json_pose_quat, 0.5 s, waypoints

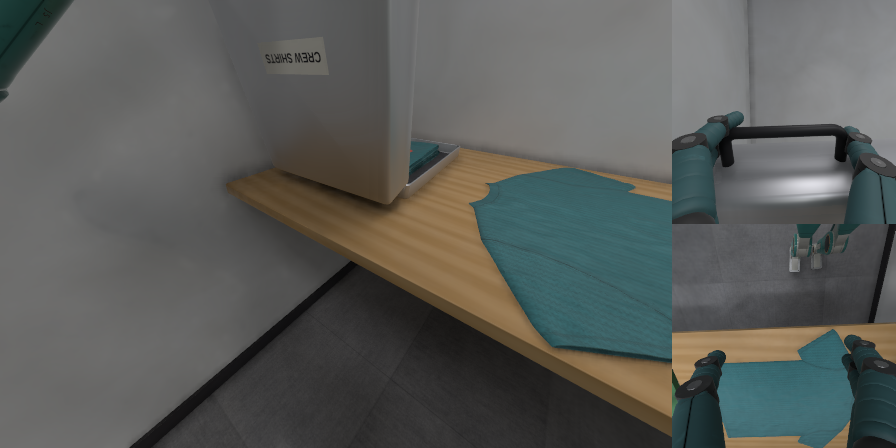R 383 -215 306, 0 0 -100, 0 100 0, 126, tips 0 -75 146, 12 74 147, -12 74 147. L 507 441 487, 93 -1 36, 2 -100 -8, 117, tips 0 74 145, 12 -52 148, -12 -68 146. Base. Head 40 33. Camera 177 58 267, 64 54 -55, 64 -77 0
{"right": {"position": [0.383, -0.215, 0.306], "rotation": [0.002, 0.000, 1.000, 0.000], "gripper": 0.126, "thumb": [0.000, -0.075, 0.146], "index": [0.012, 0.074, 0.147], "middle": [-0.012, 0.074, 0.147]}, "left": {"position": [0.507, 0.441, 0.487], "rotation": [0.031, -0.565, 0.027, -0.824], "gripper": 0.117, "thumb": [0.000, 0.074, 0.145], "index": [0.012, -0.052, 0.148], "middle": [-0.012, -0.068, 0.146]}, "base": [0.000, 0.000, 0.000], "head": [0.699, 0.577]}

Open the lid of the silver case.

{"right": {"position": [0.383, -0.215, 0.305], "rotation": [0.001, 0.000, 1.000, 0.000]}, "left": {"position": [0.504, 0.440, 0.491], "rotation": [0.033, -0.562, 0.030, -0.826], "gripper": 0.103, "thumb": [0.000, 0.068, 0.147], "index": [0.012, -0.053, 0.148], "middle": [-0.012, -0.059, 0.149]}, "head": [0.698, 0.577]}
